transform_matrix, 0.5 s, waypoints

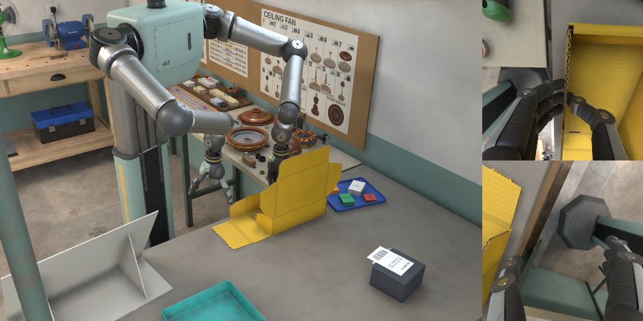R 296 -32 862, -8 -3 -100, -97 -24 9, 126, tips 0 -76 145, 23 74 146, 0 74 146, -23 74 147. L 471 163 857, 0 0 -100, 93 -37 1, 0, tips 0 11 144, 23 -5 146, 0 -4 146, -23 -3 145. Base. Camera 1298 -1147 1834, -53 69 -48, 79 61 0
right matrix: 0.240 -0.967 -0.084 0.296 -0.971 -0.239 -0.029 -0.032 0.008 0.088 -0.996 0.862; gripper: 0.126; thumb: 0.000 -0.076 0.145; index: 0.023 0.074 0.146; middle: 0.000 0.074 0.146; ring: -0.023 0.074 0.147
left matrix: 0.371 0.929 0.004 0.471 0.929 -0.371 -0.005 0.163 -0.003 0.005 -1.000 0.857; gripper: 0.000; thumb: 0.000 0.011 0.144; index: 0.023 -0.005 0.146; middle: 0.000 -0.004 0.146; ring: -0.023 -0.003 0.145
base: 0.000 0.000 0.000

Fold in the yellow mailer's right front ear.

right matrix: 0.237 -0.968 -0.080 0.378 -0.971 -0.236 -0.027 -0.042 0.007 0.084 -0.996 0.847; thumb: 0.000 -0.076 0.144; index: 0.023 0.074 0.147; middle: 0.000 0.074 0.147
left matrix: 0.374 0.927 0.000 0.470 0.927 -0.374 -0.003 0.163 -0.003 0.002 -1.000 0.853; thumb: 0.000 -0.007 0.134; index: 0.023 0.008 0.141; middle: 0.000 0.005 0.141; ring: -0.023 0.005 0.141
